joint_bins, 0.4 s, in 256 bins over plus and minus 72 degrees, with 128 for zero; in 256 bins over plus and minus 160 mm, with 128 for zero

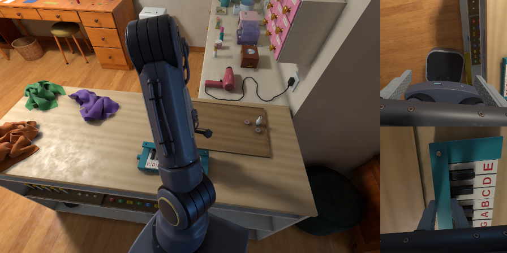R joints 23 23 -50 130 32 18 69, 172 -457 836, 0 0 -100, -26 97 0, 25. L joints -37 18 3 87 -16 89 42, 375 43 1175, 0 0 -100, 0 -100 0, 110. Torso joints 529. Base. Head -68 52. Camera 0 -71 1536, 23 -57 -79, -93 -37 0

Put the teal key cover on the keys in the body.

133 130 133 128 131 126 125 0 128 128 128 128 128 128 128 255 128 128 128 128 128 128
